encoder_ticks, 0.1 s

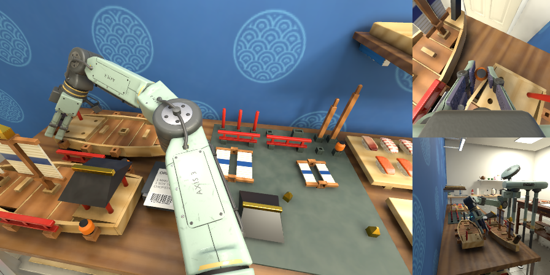R joints -37 102 -92 46 -47 75 123, 435 694 113, -49 41 -77, 65 76 -1, 24. Torso joints 618. Base. Head 29 40. Camera 231 41 497, 67 37 -65, 48 -88 0
1623,3211,1003,2576,1517,2899,3443,24,618,0,0,2048,2374,2505

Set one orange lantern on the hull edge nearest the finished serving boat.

1625,3211,1003,2581,1516,2897,3444,13,618,0,0,2048,2375,2505
